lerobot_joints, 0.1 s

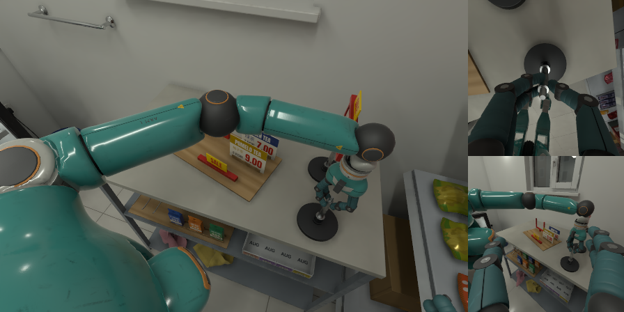R joints 9 53 33 137 124 -59 55, 321 -195 1171, 33 94 -7, 94 -33 8, 126, tips 0 -75 146, 12 74 147, -12 74 147. L joints 101 21 -75 54 -89 89 -28, 564 -12 941, 1 1 -100, 13 -99 -1, 3, tips 0 10 144, 12 -9 145, -12 -11 146. Torso joints 470. Base. Camera 176 -114 1487, 38 53 -76, 82 -57 1
{"right_j1.pos": 8.8, "right_j2.pos": 52.9, "right_j3.pos": 33.0, "right_j4.pos": 137.2, "right_j5.pos": 124.2, "right_j6.pos": -59.4, "right_j7.pos": 55.3, "right_grip.pos": 100, "right_thumb_x.pos": 0.0, "right_thumb_y.pos": -74.9, "right_thumb_z.pos": 145.6, "right_index_x.pos": 11.5, "right_index_y.pos": 73.6, "right_index_z.pos": 146.7, "right_middle_x.pos": -11.5, "right_middle_y.pos": 73.6, "right_middle_z.pos": 146.7, "left_j1.pos": 101.2, "left_j2.pos": 20.9, "left_j3.pos": -75.4, "left_j4.pos": 54.4, "left_j5.pos": -89.3, "left_j6.pos": 88.7, "left_j7.pos": -28.5, "left_grip.pos": 3, "left_thumb_x.pos": 0.0, "left_thumb_y.pos": 10.2, "left_thumb_z.pos": 144.2, "left_index_x.pos": 11.5, "left_index_y.pos": -8.9, "left_index_z.pos": 145.1, "left_middle_x.pos": -11.5, "left_middle_y.pos": -11.1, "left_middle_z.pos": 145.7, "t1.pos": 469.7, "forward.pos": 0.0, "left.pos": 0.0, "turn_left.pos": 0.0}

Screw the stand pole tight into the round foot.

{"right_j1.pos": 8.8, "right_j2.pos": 52.9, "right_j3.pos": 33.1, "right_j4.pos": 137.2, "right_j5.pos": 124.2, "right_j6.pos": -59.4, "right_j7.pos": 55.3, "right_grip.pos": 100, "right_thumb_x.pos": 0.0, "right_thumb_y.pos": -74.9, "right_thumb_z.pos": 145.6, "right_index_x.pos": 11.5, "right_index_y.pos": 73.6, "right_index_z.pos": 146.8, "right_middle_x.pos": -11.5, "right_middle_y.pos": 73.6, "right_middle_z.pos": 146.8, "left_j1.pos": 101.1, "left_j2.pos": 21.2, "left_j3.pos": -75.6, "left_j4.pos": 55.4, "left_j5.pos": -89.3, "left_j6.pos": 88.7, "left_j7.pos": -55.0, "left_grip.pos": 0, "left_thumb_x.pos": 0.0, "left_thumb_y.pos": -7.6, "left_thumb_z.pos": 134.5, "left_index_x.pos": 11.5, "left_index_y.pos": 2.2, "left_index_z.pos": 140.2, "left_middle_x.pos": -11.5, "left_middle_y.pos": 3.8, "left_middle_z.pos": 138.9, "t1.pos": 469.6, "forward.pos": -0.2, "left.pos": 0.0, "turn_left.pos": 0.0}
